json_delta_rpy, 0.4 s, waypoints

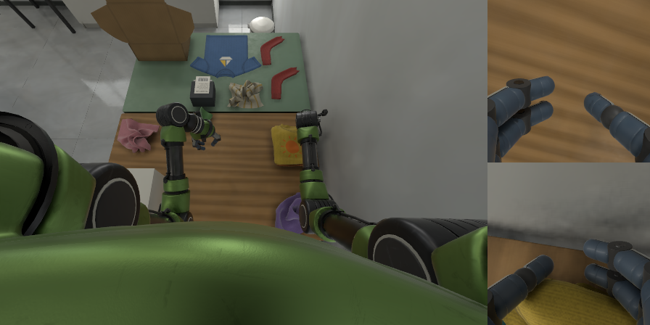R 608 -258 63, 11 -53 -84, -92 -37 11, 25, tips 0 -21 145, 12 21 146, -12 20 146. L 417 211 152, 0 1 -100, 34 -94 -1, 24, tips 0 21 145, 12 -20 147, -12 -20 147. Base. Camera 88 9 871, 35 5 -93, 15 -99 0

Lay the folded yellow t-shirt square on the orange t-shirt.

{"right": {"position": {"x": -4.9, "y": 28.8, "z": -0.8}, "grip": 0.20, "thumb": {"thumb_x": 0.0, "thumb_y": -0.1, "thumb_z": 0.0}, "index": {"index_x": 0.0, "index_y": 0.1, "index_z": -0.1}, "middle": {"middle_x": 0.0, "middle_y": 0.3, "middle_z": 0.1}}, "left": {"position": {"x": 0.1, "y": 0.1, "z": -0.1}, "grip": 0.20, "thumb": {"thumb_x": 0.0, "thumb_y": 0.2, "thumb_z": 0.0}, "index": {"index_x": 0.0, "index_y": -0.3, "index_z": 0.1}, "middle": {"middle_x": 0.0, "middle_y": -0.5, "middle_z": 0.3}}}
